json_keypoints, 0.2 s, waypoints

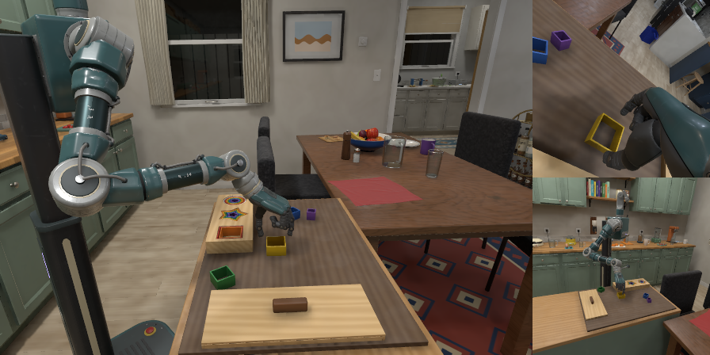R 316 -459 73, 0 -1 -100, 73 -69 1, 42, tips 15 7 125, 15 86 126, 7 43 74, -10 40 66, -21 39 59. Base. Camera -205 -971 492, 65 68 -34, 72 -70 -2
{"arm": {"points": [316.5, -457.4, 192.9, 293.7, -437.4, 72.7, 338.9, -479.9, 73.1], "thumb": [15.4, 7.5, 124.8], "index": [15.1, 85.8, 125.6], "middle": [6.5, 43.2, 73.9], "ring": [-9.7, 40.2, 65.8], "little": [-21.4, 39.2, 59.3]}, "base": [0.0, 0.0, 0.000]}

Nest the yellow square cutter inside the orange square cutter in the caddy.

{"arm": {"points": [318.2, -457.1, 180.5, 295.5, -436.6, 60.4, 340.5, -479.6, 60.7], "thumb": [15.3, 7.4, 124.8], "index": [15.2, 86.2, 125.6], "middle": [6.5, 43.2, 74.0], "ring": [-9.8, 40.3, 66.1], "little": [-21.2, 39.2, 59.3]}}
